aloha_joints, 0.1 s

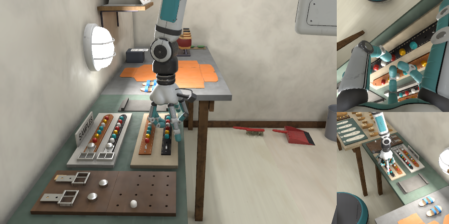R joints -6 64 103 -1 14 -17, 512 50 24, -2 -1 -100, 91 42 -2, 21, tips 0 -18 132, 109 -35 133, 10 15 132, -11 15 132, -109 -36 133. Torso joints 867. Base. Camera 134 798 437, 41 -82 -40, -90 -44 -1
[-0.111, 1.120, 1.806, -0.020, 0.238, -0.298, 0.13, 0.000, -0.018, 0.132, 0.109, -0.035, 0.133, 0.010, 0.015, 0.132, -0.011, 0.015, 0.132, -0.109, -0.036, 0.133, 0.867, 0.000, 0.000, 0.000]

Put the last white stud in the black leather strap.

[-0.136, 1.075, 1.857, 0.014, 0.209, -0.319, 0.14, 0.000, -0.019, 0.132, 0.112, -0.036, 0.130, 0.011, 0.015, 0.132, -0.011, 0.015, 0.132, -0.111, -0.036, 0.131, 0.867, 0.000, 0.000, 0.000]
